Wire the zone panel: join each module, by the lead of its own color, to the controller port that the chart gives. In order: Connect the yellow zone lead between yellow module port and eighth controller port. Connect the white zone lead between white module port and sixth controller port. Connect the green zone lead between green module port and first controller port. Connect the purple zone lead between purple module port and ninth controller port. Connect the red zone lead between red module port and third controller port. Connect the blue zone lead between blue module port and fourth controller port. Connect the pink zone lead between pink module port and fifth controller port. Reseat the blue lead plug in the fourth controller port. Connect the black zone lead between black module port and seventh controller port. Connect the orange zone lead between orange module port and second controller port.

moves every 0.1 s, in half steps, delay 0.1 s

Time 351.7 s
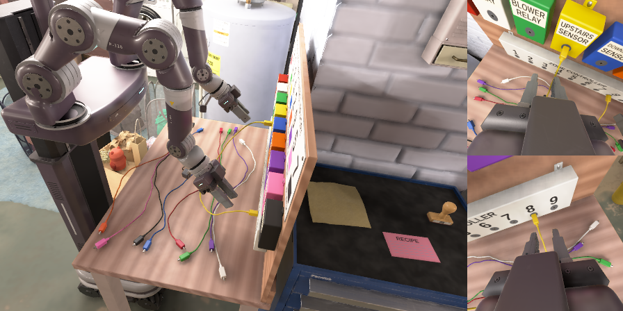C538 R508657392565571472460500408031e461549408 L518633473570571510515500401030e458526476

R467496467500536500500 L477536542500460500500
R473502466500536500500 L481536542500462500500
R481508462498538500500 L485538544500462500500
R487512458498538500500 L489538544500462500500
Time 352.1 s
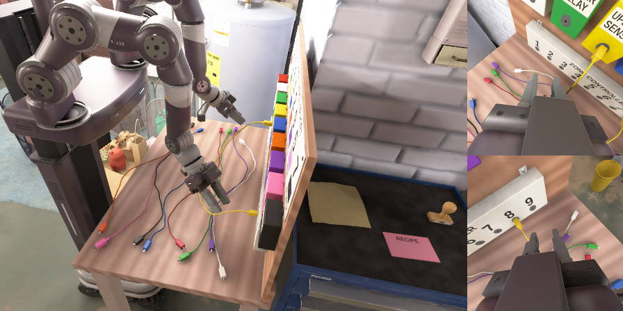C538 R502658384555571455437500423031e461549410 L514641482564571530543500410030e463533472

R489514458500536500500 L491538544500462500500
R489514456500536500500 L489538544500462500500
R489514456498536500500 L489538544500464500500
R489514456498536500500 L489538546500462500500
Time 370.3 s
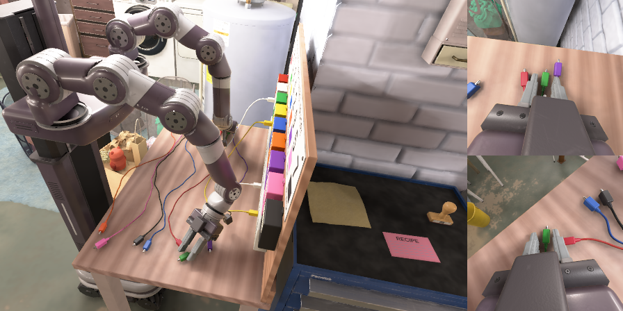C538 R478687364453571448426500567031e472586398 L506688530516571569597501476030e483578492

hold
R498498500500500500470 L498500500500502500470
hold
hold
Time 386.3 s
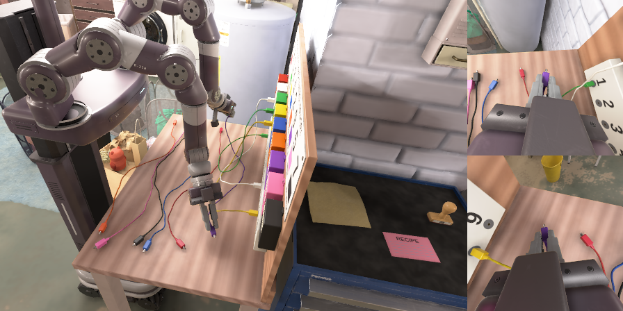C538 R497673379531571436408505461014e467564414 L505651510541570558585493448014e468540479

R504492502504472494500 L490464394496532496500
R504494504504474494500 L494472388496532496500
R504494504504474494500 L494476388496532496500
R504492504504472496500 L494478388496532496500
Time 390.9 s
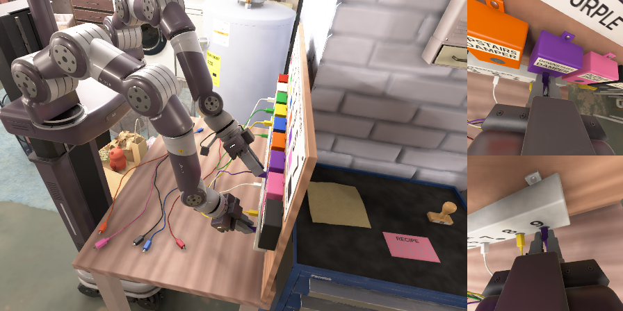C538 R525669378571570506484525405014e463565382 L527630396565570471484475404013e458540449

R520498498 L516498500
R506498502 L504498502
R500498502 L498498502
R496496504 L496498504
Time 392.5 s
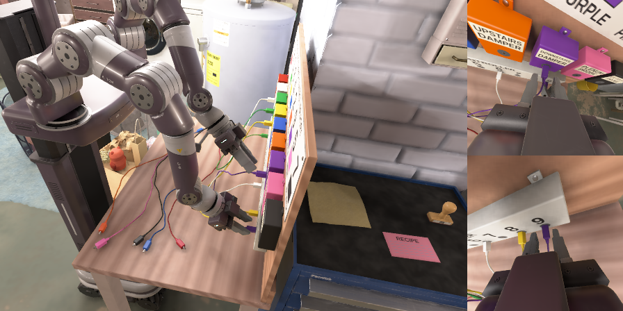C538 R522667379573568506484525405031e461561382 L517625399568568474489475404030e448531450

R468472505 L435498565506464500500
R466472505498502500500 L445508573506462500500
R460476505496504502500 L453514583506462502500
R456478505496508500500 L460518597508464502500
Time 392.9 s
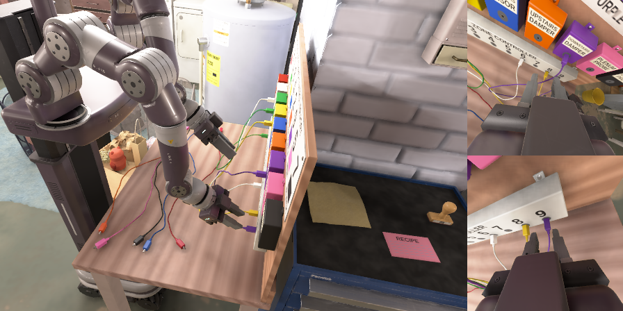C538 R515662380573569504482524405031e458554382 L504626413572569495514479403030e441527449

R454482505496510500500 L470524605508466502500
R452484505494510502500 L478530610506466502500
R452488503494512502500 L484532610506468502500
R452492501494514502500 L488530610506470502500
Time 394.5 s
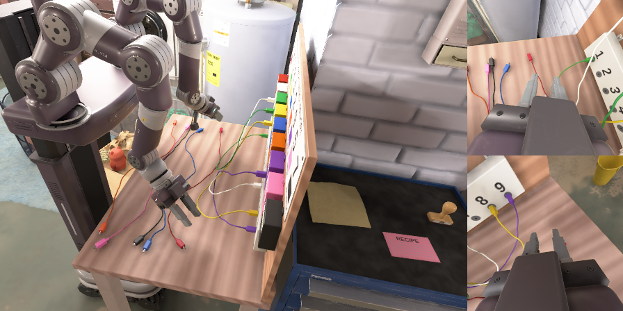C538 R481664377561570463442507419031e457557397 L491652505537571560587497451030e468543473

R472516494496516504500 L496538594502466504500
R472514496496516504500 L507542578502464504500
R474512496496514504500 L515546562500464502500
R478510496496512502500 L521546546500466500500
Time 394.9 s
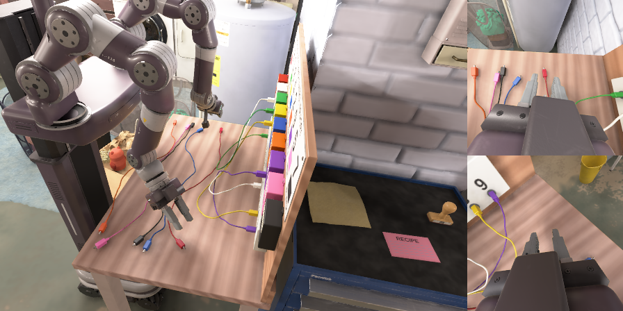C538 R475668376554571454433503426031e458560402 L491661523517571569597500475030e478552486

R482508496496510502500 L523544536500466500500
R486506498498506502500 L518536524500474500500
R490504498500504502500 L512524514500482500500
R494500498500504500500 L506510506
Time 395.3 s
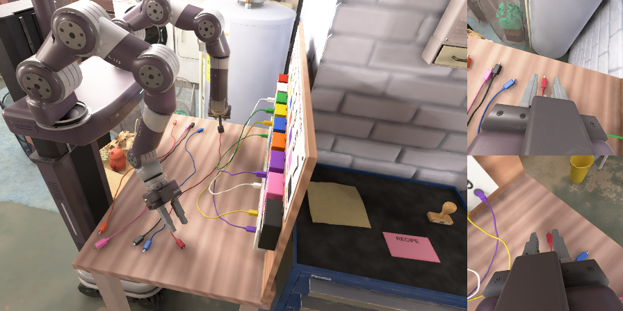C538 R472670375549571450429500430031e459562404 L495670531501571571600501497030e483561491

hold
hold
L498498500
hold
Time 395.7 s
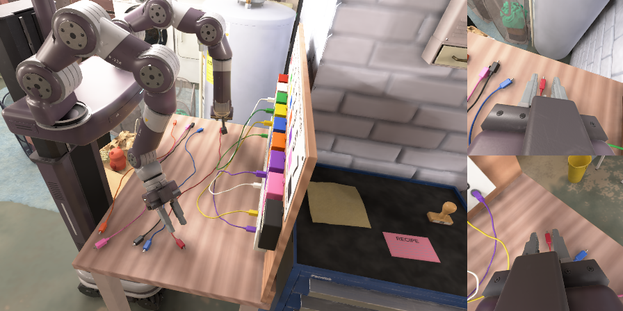C538 R471670375549571449428500431031e459562404 L496671531500571571600501499030e483562491

hold
R498500498
L498498498
hold
hold
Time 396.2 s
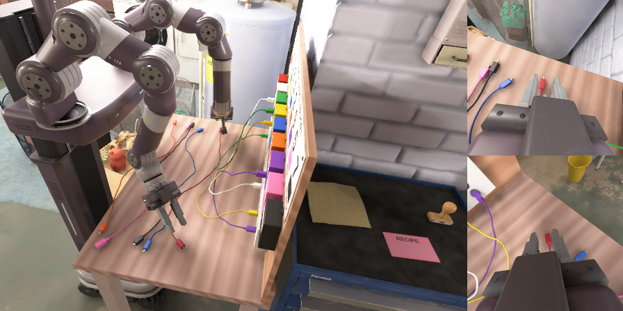C538 R471670375549571449428500431031e459563404 L496671531500571571600501499030e483562491

hold
R498510500500498500500 L498510500
R500526498 L498526500500498500500
R500540498498498500500 L498540502
R500548498 L500548502
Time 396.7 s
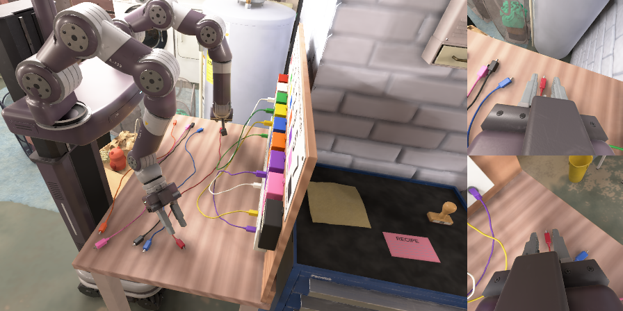C538 R472674375549571449428500430031e459568403 L496675531499571571600501500030e484567491

R500546500500498500500 L500548502
R498540500 L498540500
R496532500 L498530500
R496524500 L498522500
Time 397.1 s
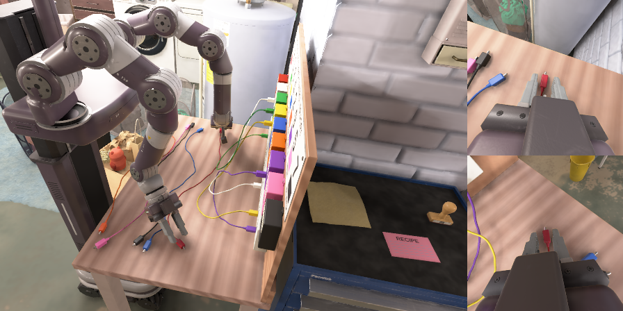C538 R472684374550570449429499430031e459578403 L496685531499571571600501500030e485576491

R498512500 L498512500
hold
hold
R498498502500500500470 L498498500500500498470
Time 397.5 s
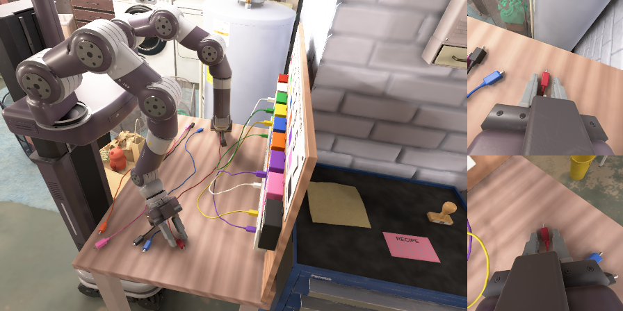C538 R472687374550570449429499430031e459580403 L496687531499571571600501500030e485578491

hold
R498498500
hold
hold
hold
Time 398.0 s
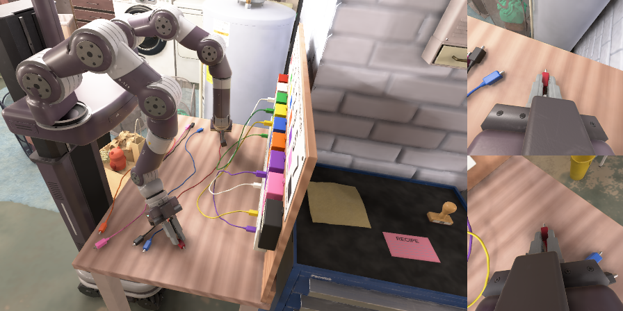C538 R472686374550570449429499430013e459580403 L496687531500571571600500500014e484578491

R496480504500498500500 L498480494500504500500
R492460510500496500500 L498460490500508500500
R492438522502494500500 L502438488500518500500
R493422538502490500500 L506424490500526500500
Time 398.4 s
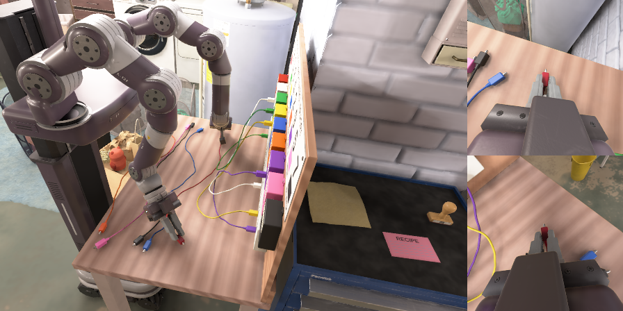C538 R471679377551571451431500428013e459572405 L497680529505571570600500492014e483570490

R503422558500486498500 L512432496500532500500
R511432574498482498500 L518448504502534500500
R516442586498482500500 L520456508502536500500
R520454594500482500500 L520458508500536500500
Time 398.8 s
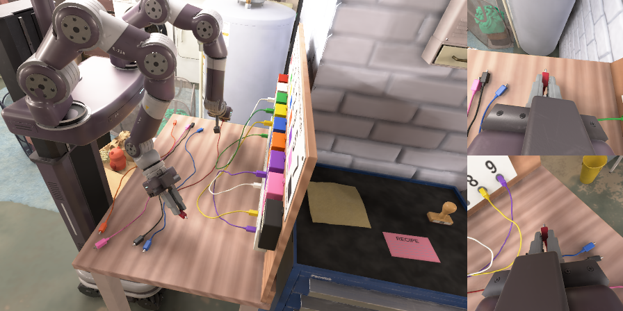C538 R473663392557571457440500420013e456556421 L501667529523571567594500467014e480557491

R522470598500482500500 L518458506500536500500
R526484602500482500500 L518456506500536498500
R526492602502484500500 L520456506500536498500
R524494602502484500500 L520456506502536500500
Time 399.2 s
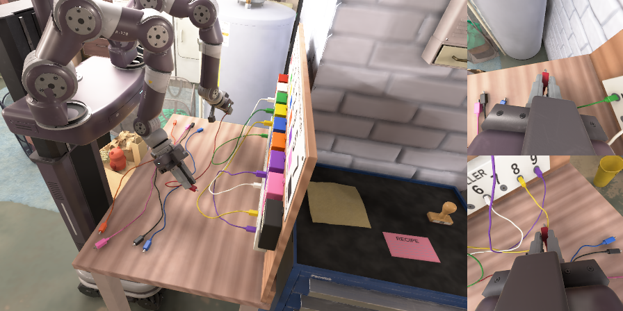C538 R478659414561571465451500413013e449551439 L505658531541571557582499442014e476548497

R526494604502484500500 L518456506502536500500
R526494602500486500500 L518458504500536500500
R526494602500484500500 L518458504500536500500
R526494602502484500500 L518456504500536498500e467460539
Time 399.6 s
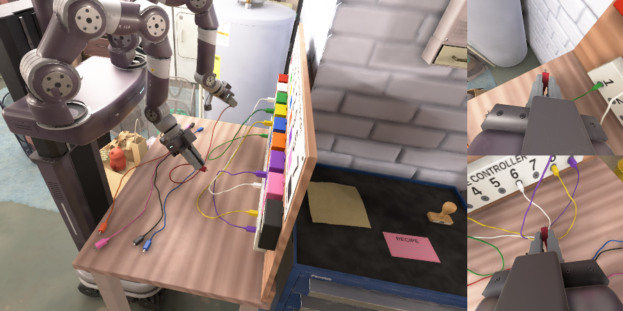C538 R484658437565571472461499408013e443549451 L510649532555571544563500422014e471539506

R526494600502484500500 L520456504500536498500e465462539
R526494600502484500500 L520456504500536500500e465462539
R526494600502484500500 L518456504500536500500
R532496597500484498500 L518456504500536500500
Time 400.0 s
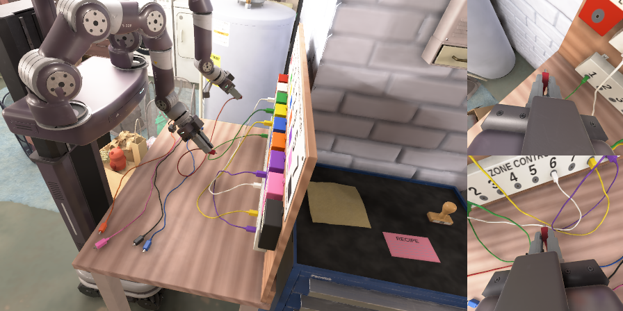C538 R490657460568571480471500404013e440550459 L514640534565571528539500408014e463531514

R548504585500486498500 L518456504500538500500
R567512567502488500500 L520456504500538500500
R583520541502490500500 L526462502500536500500
R594524518502492500500 L536468499500534500500
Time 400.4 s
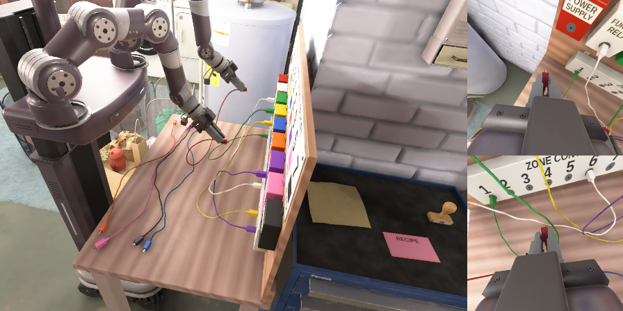C538 R504660476569571486480500402013e444557462 L519631535570571509513499401014e457525520

R596526502502494500500 L550478495500532500500
R592526494500496498500 L566486493500528500500
R584526489500496498500 L572496489500524500500
R574522487 L568500487500518500500
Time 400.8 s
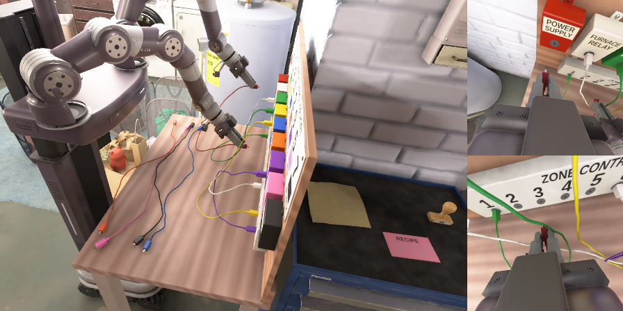C538 R524666476569571488483500401013e454568457 L533629534570571494491499400014e462526524

R560516485 L556502489500514498500
R542512487 L542502491500510498500
R522504488 L522500492
hold
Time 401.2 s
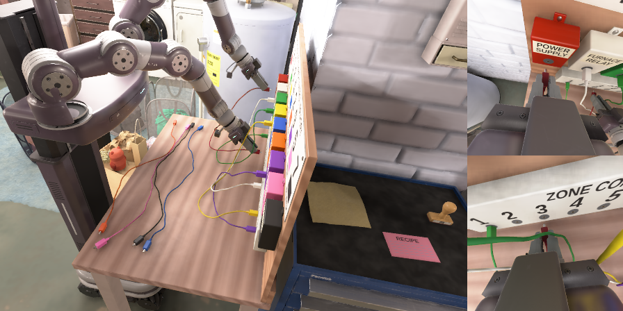C538 R534669475570571489484501401013e458575454 L543630533569571488484499401014e468530524

R498498496
hold
hold
hold
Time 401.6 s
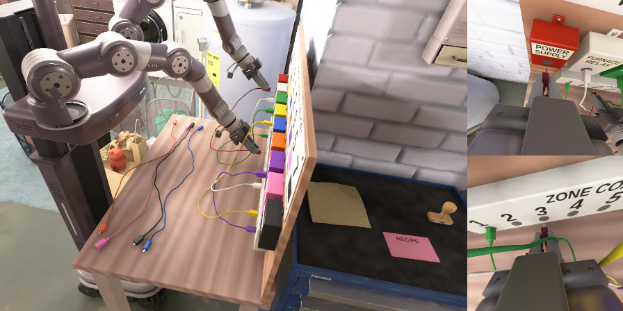C538 R534669475570571489484501401013e458576454 L543630532569571488484499401014e468530524

R498498496 L498496496
R498498494
hold
hold
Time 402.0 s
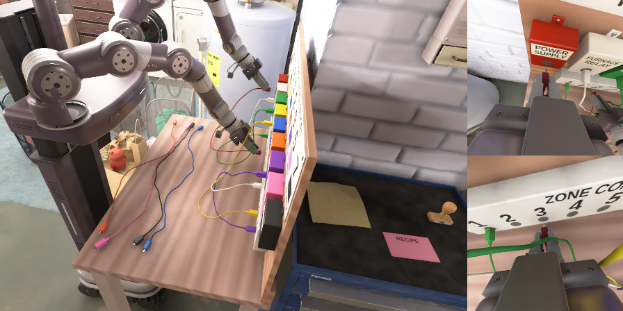C538 R534669474570571489484501401013e458575454 L543630532569571488484499401014e468530524

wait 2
R500496498 L502498496
R504496498 L506498496
R506498496 L508498496
R506498496 L510498496
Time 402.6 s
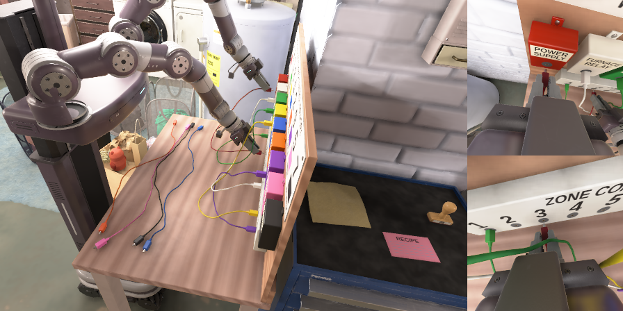C538 R535669474570571489484501401013e459576453 L545630532569571488484499401014e468530524

R508496496 L510498496
R510496496 L510498496
R512498496 L512496494
R514498496 L514496494
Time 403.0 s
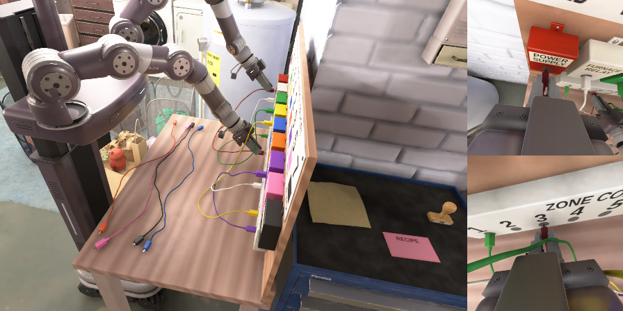C538 R538669474570571489484501401013e460577453 L547630531569571488484499401014e470531524

R524498494 L524496494
R532498493 L532498495
R530498493 L530498495
R532498493 L530496495
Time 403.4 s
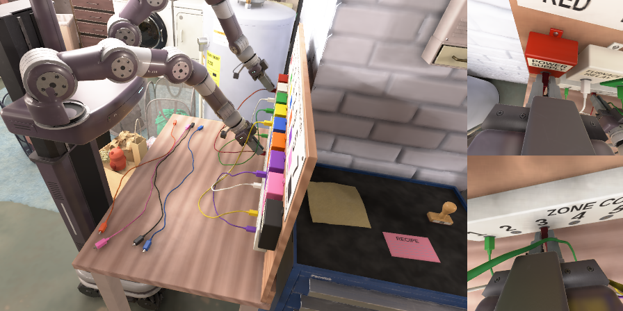C538 R539669473569572489484500401013e461580451 L549630531568572488484499401014e472533523

hold
hold
hold
R518498496 L516498496
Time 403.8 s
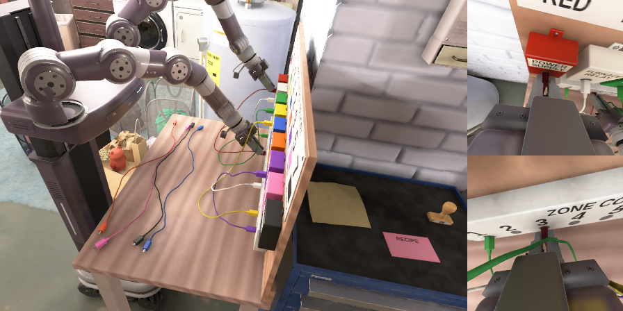C538 R539669473568572489484500401013e461580451 L549630531568573488484499401013e472533523

R504498498 L504498498
R498498500 L498498498
R494498498 L494496498
hold
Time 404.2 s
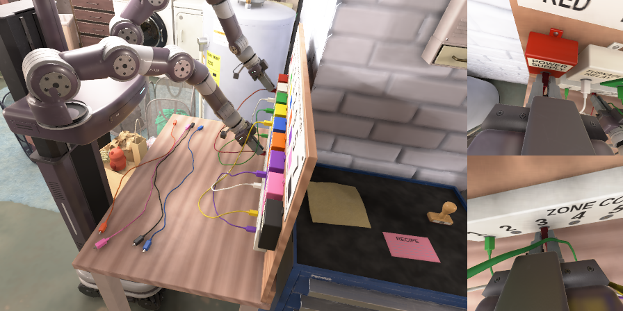C538 R539669473570571489484501401013e460578452 L549630531569572489484499401013e471531523

hold
R496498498500502500517 L496496496500502498517
hold
L494496498500500500500
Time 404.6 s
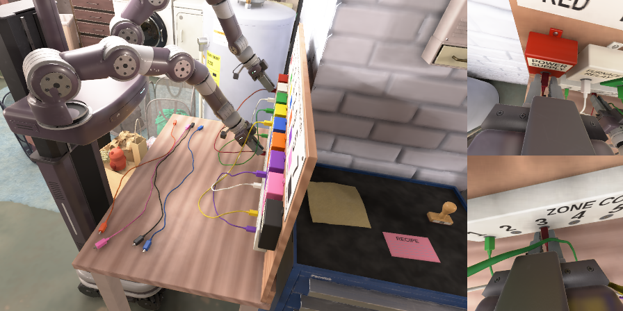C538 R539670473569571489483501401030e460578452 L549630531569571488483500401030e470532523

R496496498 L496498500
R494494500 L496498500
R484484502 L490496500
R466470503 L480492500
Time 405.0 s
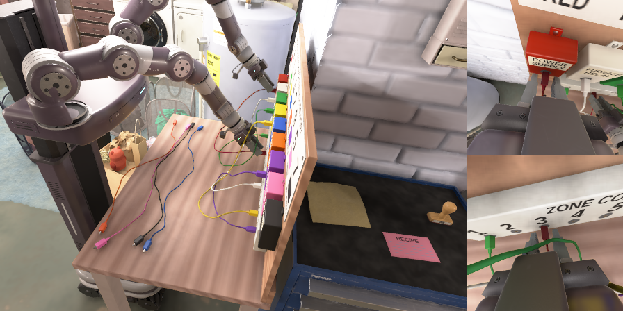C538 R537668474570571489484501401030e459576453 L548629531569571488484499401030e470531523

R438460503500502500500 L466488501500498498500
R416458504500508500500 L456486503500496498500
R400466502500512500500 L444490505500494500500
R392478500500516500500 L436496505500488500500
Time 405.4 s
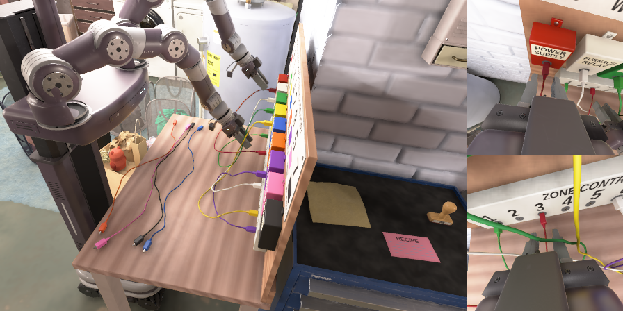C538 R521660475569571486479501402030e453562458 L539627532570571490487499401030e465527524

R390484496500518500500 L434506503500484500500
R392486488498520500500 L436512501500480500500
R401490468498526500500 L440518499500478500500
R411496444500534500500 L442522495500478500500
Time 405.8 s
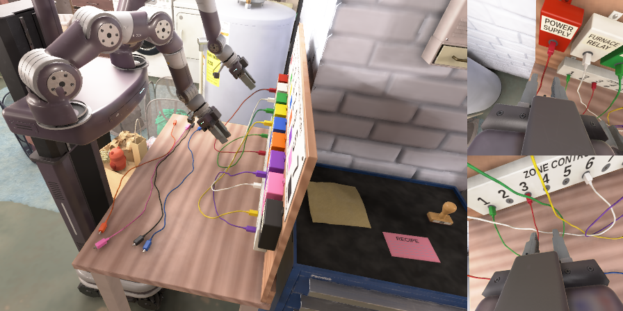C538 R498658472567570475465501406030e442554464 L525630533571570500501499400030e459525522

R433504423500538502500 L448526491500478500500
R452510409500540502500 L456528491500478500500
R462510403498540500500 L462532491500476500500
R464512401498540500500 L464534489500476500500
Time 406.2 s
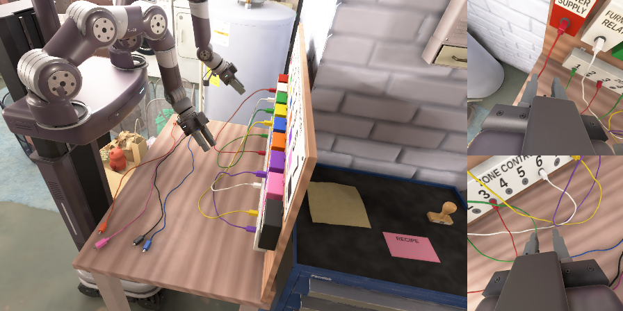C538 R487659454557571458440501420030e441553463 L516637532570570512518499402030e459528519

R466512401500540502500 L466534487500476502500
R466510403500538500500 L468534487500478502500
R464510403500538500500 L468536487500478500500
R464510403500538500500 L466538489502476500500
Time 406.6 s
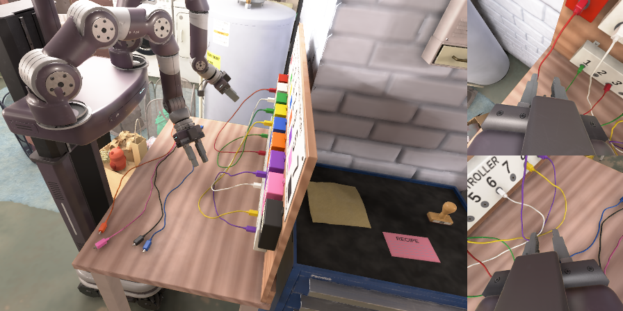C538 R480662433542571444420501441030e446554457 L509645530566571524535499406030e463535514

R466512403498538500500 L464538489502476500500
R466512405498538500500 L460538489500478500500
R464510405500538500500 L458538491500478500500
R464510405500538500500 L454540491500476500500
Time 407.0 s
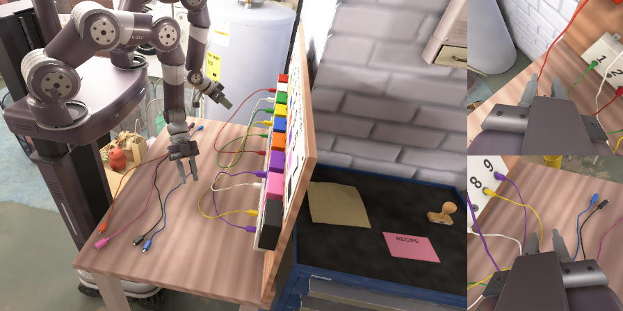C538 R473665412524571434406501466030e454556447 L501654528561571536551500414030e468543507

R466510405500538500500 L452540491500476500500
R466510405500538500500 L450540491500478500500
R464510405500538500500 L448542493500478500500
R464510407500536500500 L448540495500480500500
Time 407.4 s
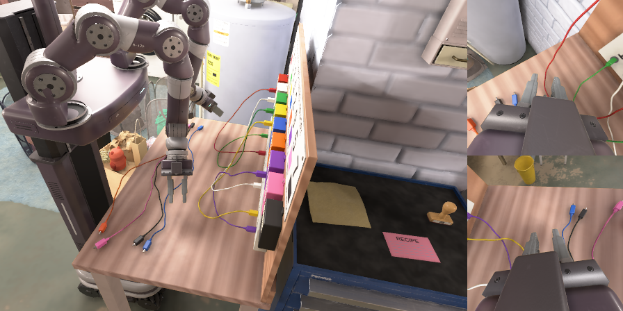C538 R466667392504571430400500494030e461558432 L490663527554571546565500424030e471554499

R466510409500536500500 L452534495500482500500
R468510413498534500500 L458528497500484500500
R475508432498526500500 L468520497500488502500
R483504454500518500500 L478514498500492502500
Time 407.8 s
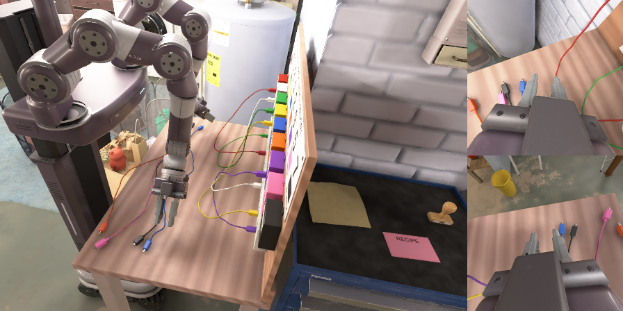C538 R459670374487571431402500519030e466560414 L481670526547571552574501433030e471562494

R490500478500510500500 L488506500
R496498494
hold
hold
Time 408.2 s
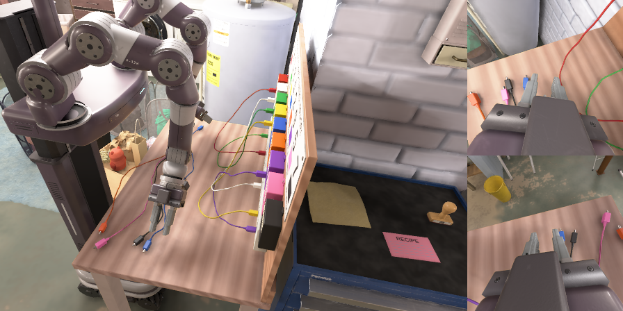C538 R458670371484571432403500523030e466560410 L480671526546571553575501434030e471563493

hold
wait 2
R498500502
hold
hold
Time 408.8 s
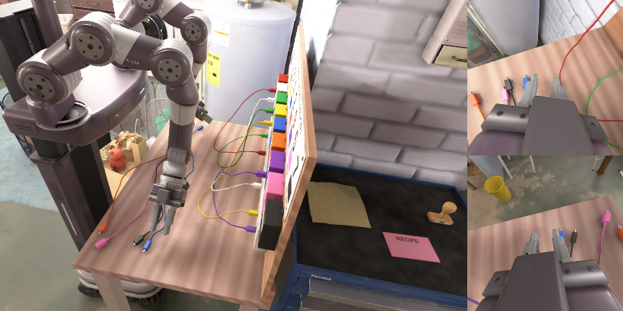C538 R458670371484571432403500523030e466561411 L480671526546571553575501434030e471563493

hold
B496500500
B485500500
L496498500 B475500499
B473500499
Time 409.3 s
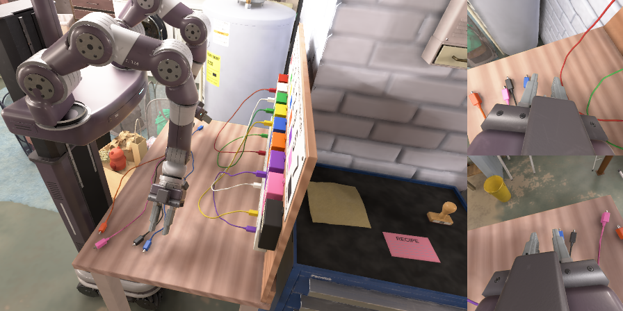C538 R455670371483571432403500523030e460560412 L477671527546571553575501434030e465563494

B482500500
hold
hold
hold
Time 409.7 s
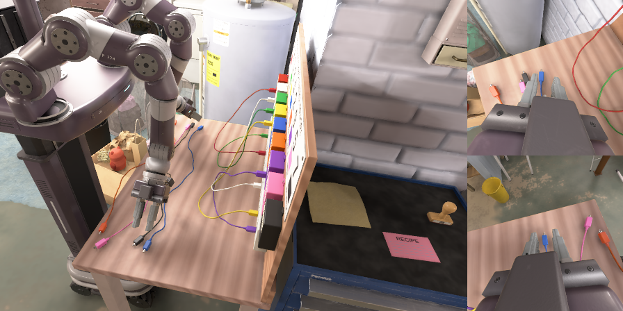C538 R447670373484571432403501523030e456561412 L468670528547571553575500434030e461563494

hold
hold
hold
hold
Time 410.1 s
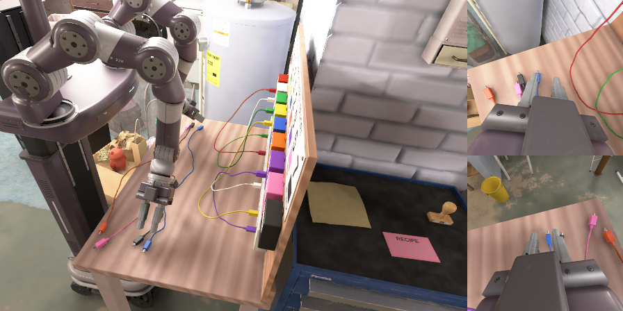C538 R448670373484571432403500523030e456560412 L470671528546571553575501434030e461563494

hold
R502502500500500500491 L502502500
R500512500500504500500 L500510506500496500500
R498524500500508500500 L498522514500490500500
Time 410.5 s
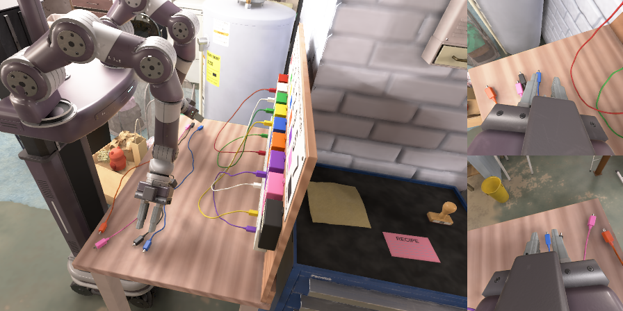C538 R449671373483571432403500524021e457562412 L470671528546571553575501434030e461564495

R498540498500512500500 L500538522500486500500
R500550498500512500500 L502548524500484500500
R500548498500510500500 L500550518500488500500
R498540500 L500542510500494500500
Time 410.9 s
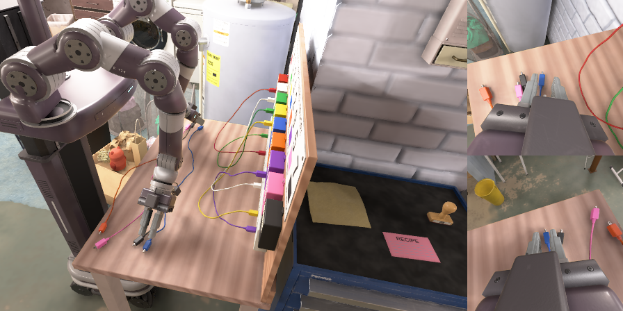C538 R449680372477571433405500532021e459572411 L471680532540571558581501442030e463573498

R498532500 L498532504
R496524500500500498500 L496524500
R496512500 L498512498
hold
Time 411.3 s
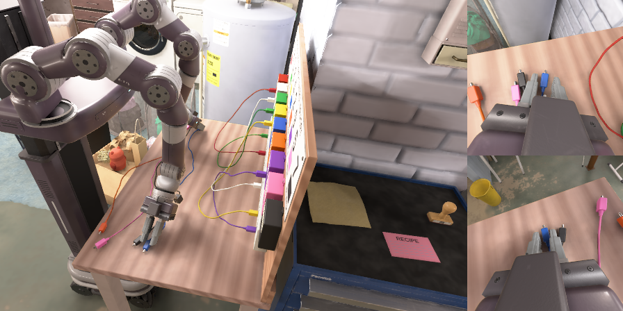C538 R449687372476571433406500533021e459578411 L471687533539571559582501443030e463579498

hold
R500498500500500500479 L498498500498500500470
hold
hold
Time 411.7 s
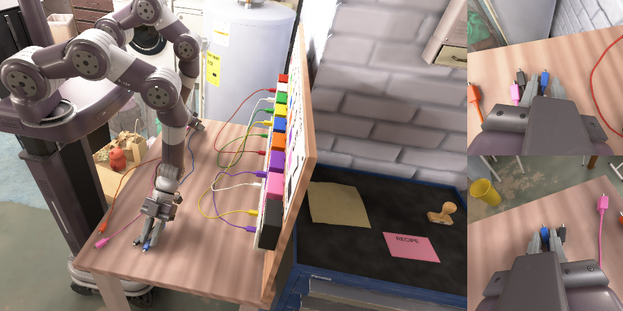C538 R449687372477571433406500533014e459578411 L471688533539571558582501443014e463579498

hold
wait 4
L498498502
hold
hold
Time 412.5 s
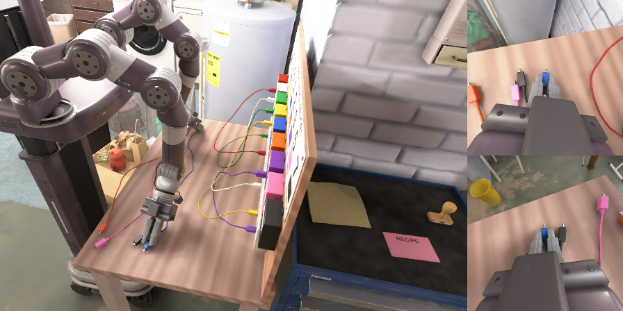C538 R449687372477571433406500533014e459578411 L471688534539571558582501443014e464579499

hold
R500480504500496500500 L496484496
R504458510500490500500 L494468492500504498500
R514436524500482498500 L494450482500510498500
R525426536500474498500 L499438468500516498500
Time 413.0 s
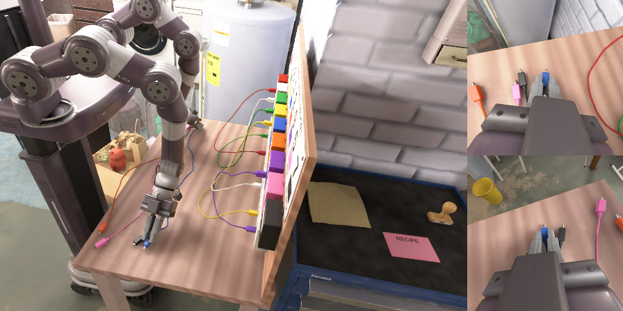C538 R450681374481571432404500528014e458569415 L470683532541571557581500442014e463573497

R537434545498468498500 L509444452498524496500
R549448551498464496500 L523460438496528494500
R555454555500462494500 L529470430496530494500
R553456553500464494500 L529476428496532494500
